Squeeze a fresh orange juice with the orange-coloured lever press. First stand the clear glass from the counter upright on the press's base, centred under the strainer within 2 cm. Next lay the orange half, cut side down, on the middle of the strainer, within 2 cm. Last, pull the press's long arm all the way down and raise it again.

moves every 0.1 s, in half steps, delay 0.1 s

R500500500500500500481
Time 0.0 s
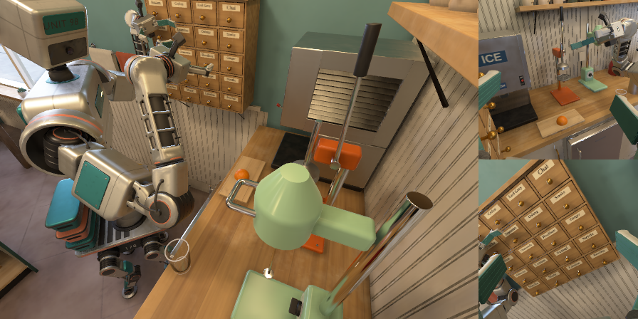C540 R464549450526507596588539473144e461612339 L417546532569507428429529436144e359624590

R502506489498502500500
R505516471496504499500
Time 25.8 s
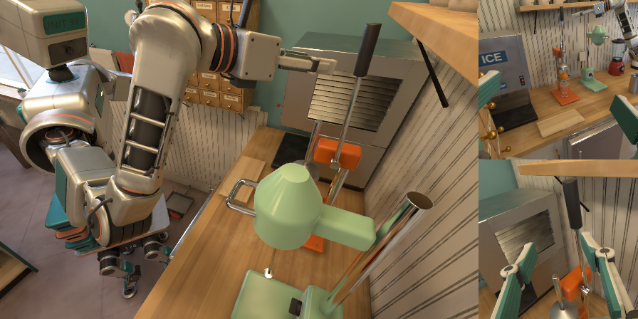C540 R538528358587520545547494412063e446590315 L417546532569507428429529436144e359624590

R590480505
R584494514
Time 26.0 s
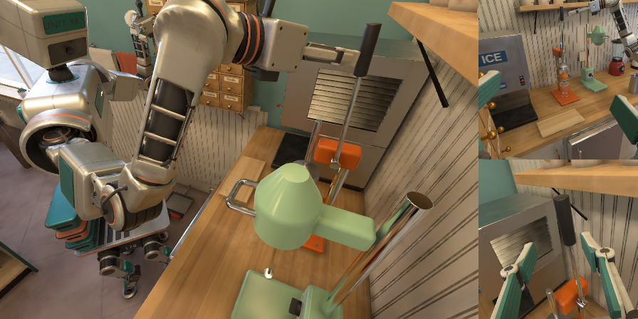C540 R546524357587519546548493413063e451586321 L417546532569507428429529436144e359624590

R577504523
R570510529
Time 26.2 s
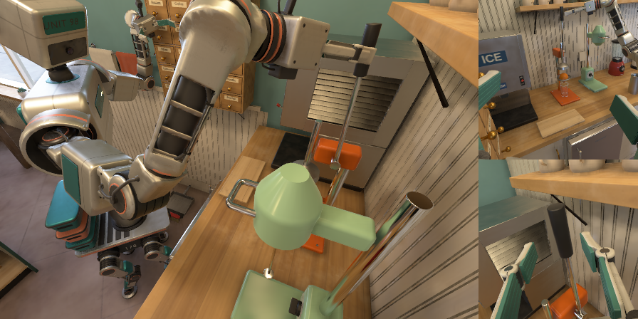C540 R555523359586518547549493413063e454583326 L417546532569507428429529436144e359624590

R562514530
R549512526
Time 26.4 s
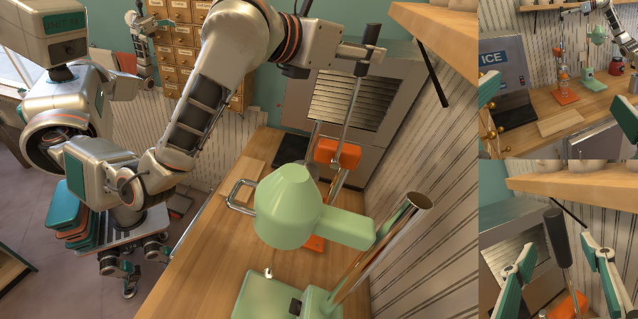C540 R561524361587518547548493413063e456582330 L417546532569507428429529436144e359624590

R531506517
R515502508
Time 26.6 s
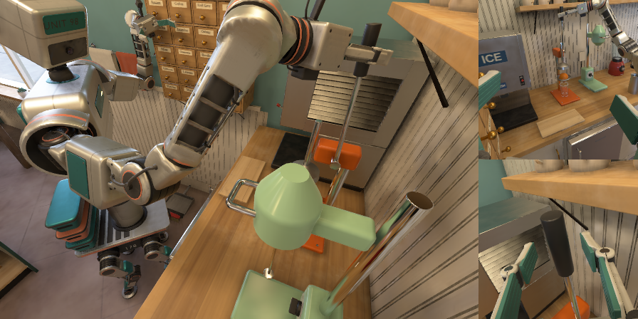C540 R565525363587518546548493413063e458581333 L417546532569507428429529436144e359624590

hold
R502500498500500500460
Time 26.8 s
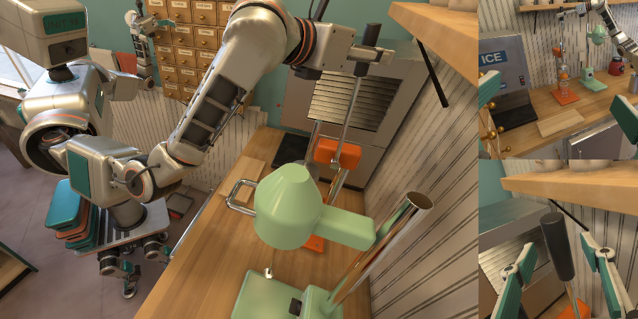C540 R566525364587518546548493413063e459581334 L417546532569507428429529436144e359624590

R500500500500500500460
R500500500500500500460
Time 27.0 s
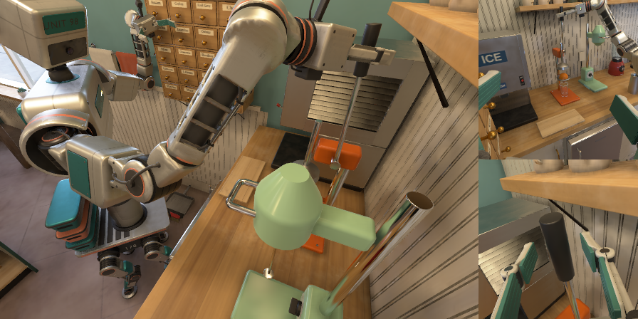C540 R566525364587518546548493412059e459581334 L416546532569507428429529436144e359624590

R500500500500500500460
R498500500500500500474
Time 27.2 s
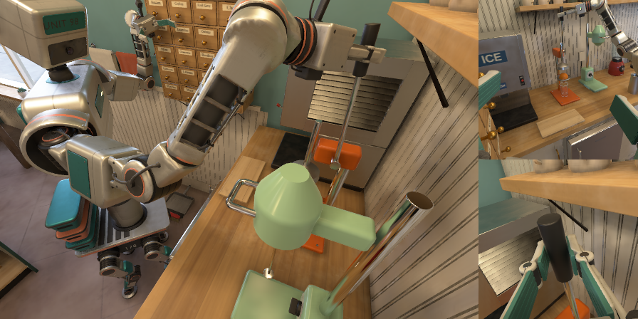C540 R566525364587518546548493412025e459581334 L417546532569507428429529436144e359624590

R500500502
hold
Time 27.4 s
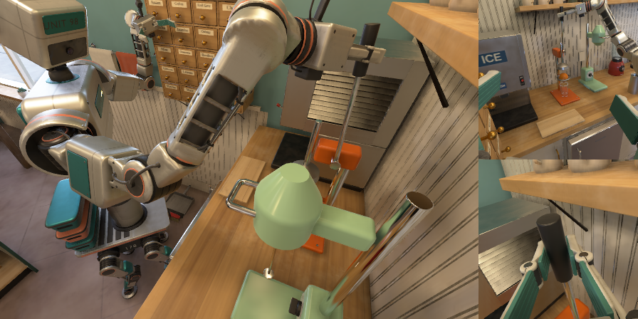C540 R566525364587518546548493412024e459581334 L417546532569507428429529436144e359624590

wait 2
R487502506499500494500
R470506513496500487500
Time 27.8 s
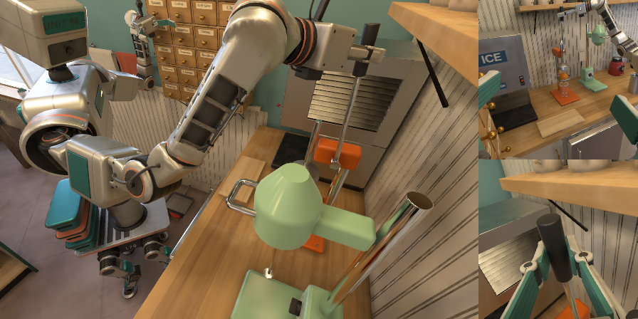C540 R566525364587518546548493412024e459581334 L417546532569507428429529436144e359624590

R447510521492500475500e484576456
R428516528488500467500e474594444
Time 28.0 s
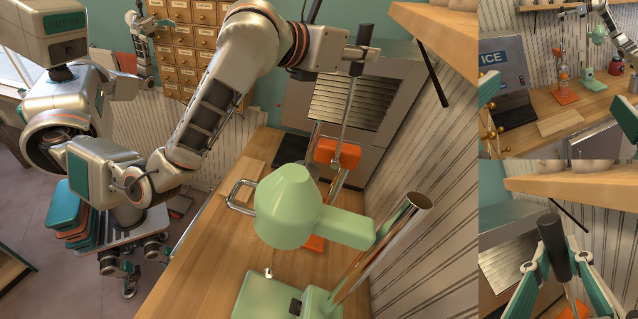C540 R563525365588514545547489412024e458583332 L417546532569507428429529436144e359624590

R415524535485498462500
R409532538483498460500
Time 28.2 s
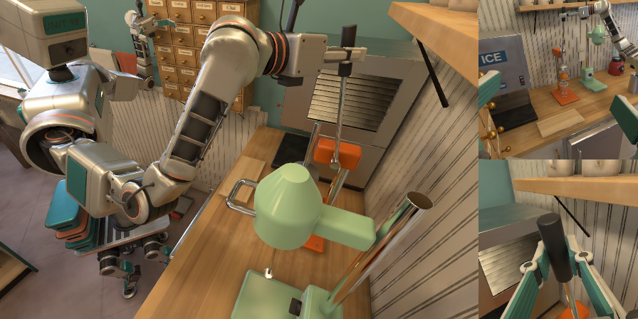C540 R557526367589507544545482412024e456591328 L416546532569507428429529436144e359624590

R407540538481498459500
R409546536481498461500
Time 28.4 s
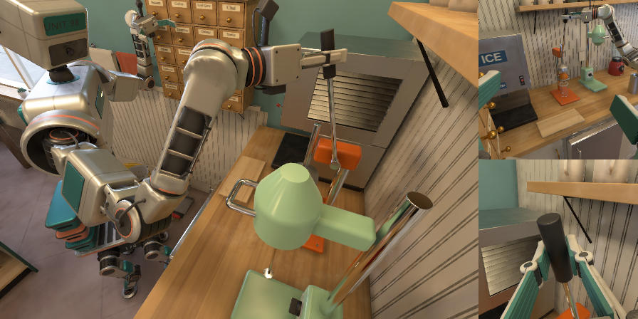C540 R550529370590498544542473413024e452600322 L417546532569507427429529436144e359624591

R417550534481498463500
R423552533480498465500e440574459
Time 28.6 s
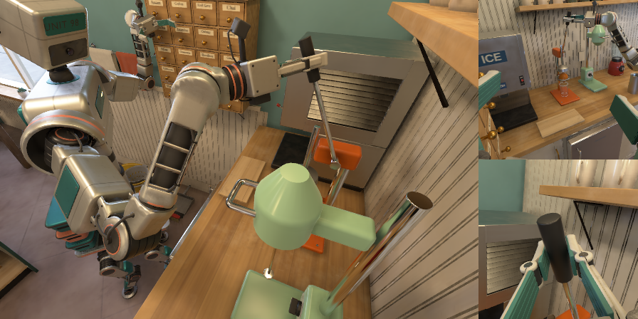C540 R544531373589491544539466414024e447607316 L416546532569507427429529436144e359624591

R426556533480498465500e461598495
R428564532480498463500e464618512
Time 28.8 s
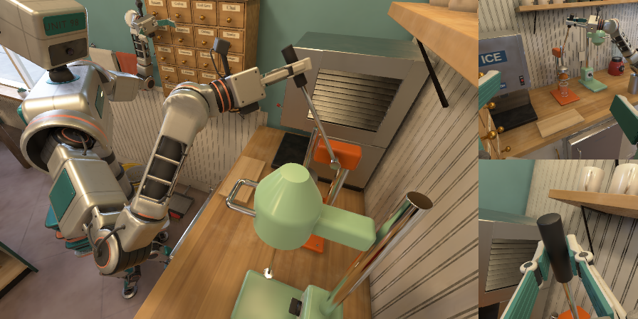C540 R535536376587481545533455417024e441613312 L416546532569507427429529436144e359624591

R430572532481498461500
R434578529481498461500
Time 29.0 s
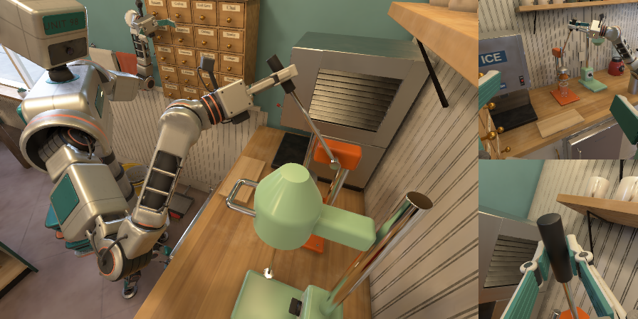C540 R529542379585473546527448419024e439624313 L417546532569507427429529436144e359624590

R440580526481498461500
R447578523482498465500
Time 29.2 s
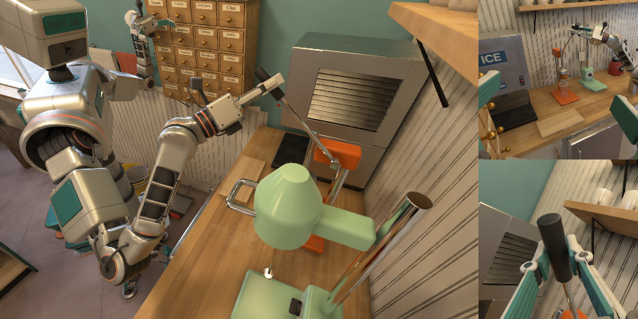C540 R525546380582467547522442422024e434635315 L416546532568507427429529436144e359624590

R458570517485500470500
R470556513488500476500
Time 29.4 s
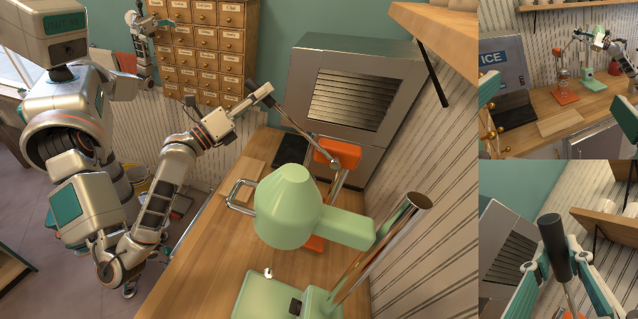C540 R519554383576459550514435425024e428644316 L417546532569507427429529436144e359624590

R479544510491500483500
R483536507492500487500
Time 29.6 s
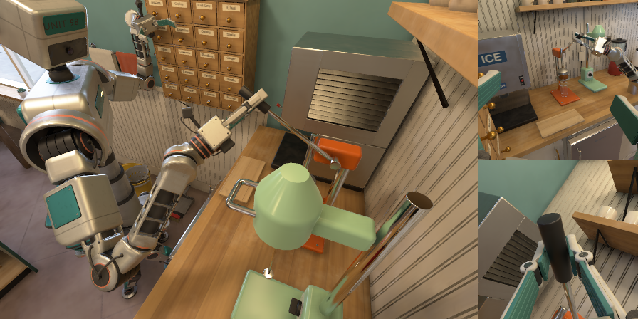C540 R516559384573455551509432427024e423649316 L416546532569507428429529436144e359624590

R487532506492500489500
R489530506492502489500
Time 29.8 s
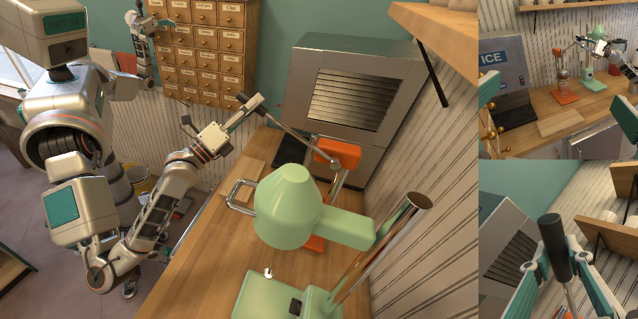C540 R515561384572453552507431428024e420651315 L417546532569507428429529436144e359624590

R490524504495502493500
hold
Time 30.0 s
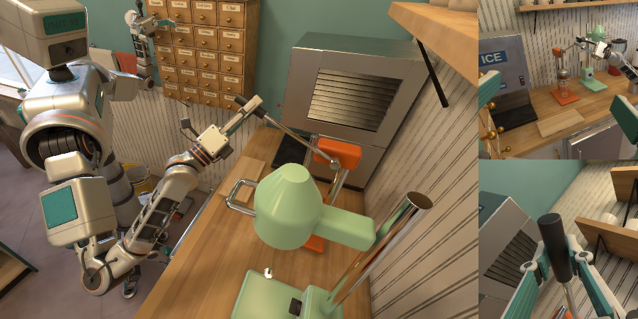C540 R514563385570452553504429429024e417651314 L417546532569507428429529436144e359624591

hold
hold
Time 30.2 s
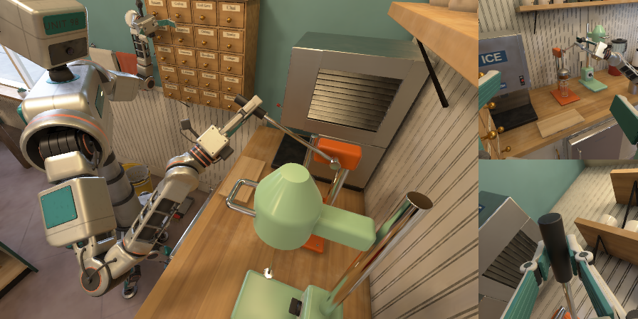C540 R514563385570451553504429430024e417651314 L417546532569507428429529436144e359624590

hold
hold
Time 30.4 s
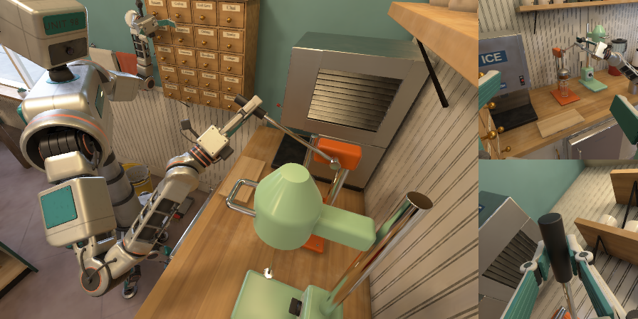C540 R514563385570451553503429430024e417651314 L417546532569507428429529436144e359624590

hold
hold
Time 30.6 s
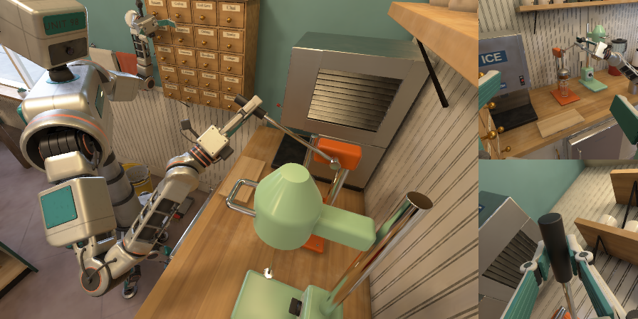C540 R514563385570451553503429430024e417651314 L417546532569507428429529436144e359624590

hold
hold
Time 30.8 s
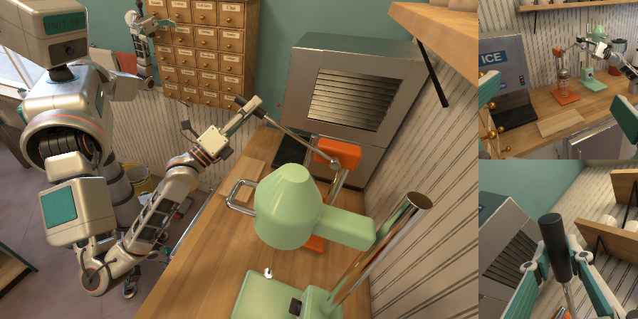C540 R514563385570451553503429430024e417651314 L417546532569507428429529436144e359624590

hold
hold
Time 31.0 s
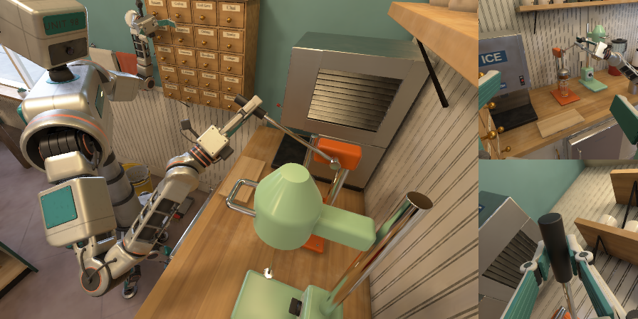C540 R514563385570451553503429430024e417651314 L417546532569507428429529436144e359624590

hold
hold
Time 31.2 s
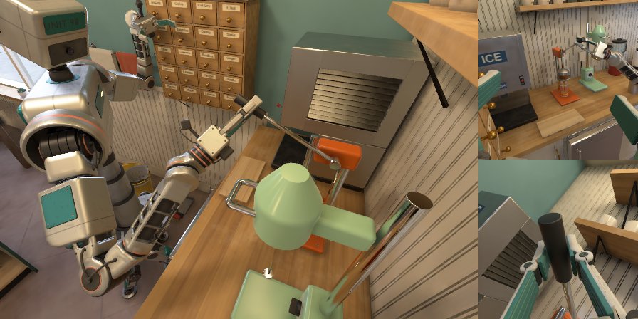C540 R514563385570451553503429430024e417651314 L417546532569507428429529436144e359624590

hold
hold
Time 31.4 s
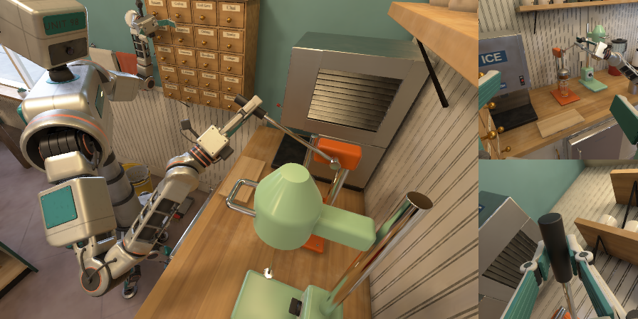C540 R514563385570451553503429430024e417651314 L417546532569507428429529436144e359624591

hold
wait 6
R502502500499500506500
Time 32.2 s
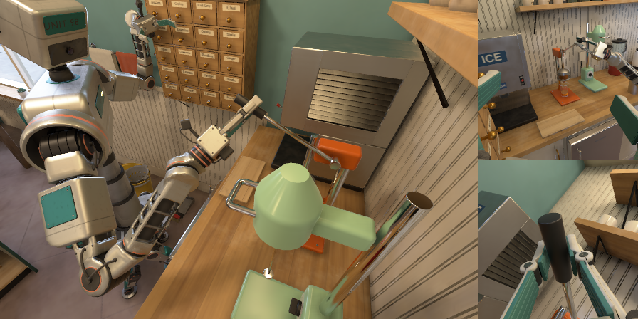C540 R514563385570451553503429430024e417651314 L417546532569507428429529436144e359624591

R510484496502500514500
R525460492508500525500
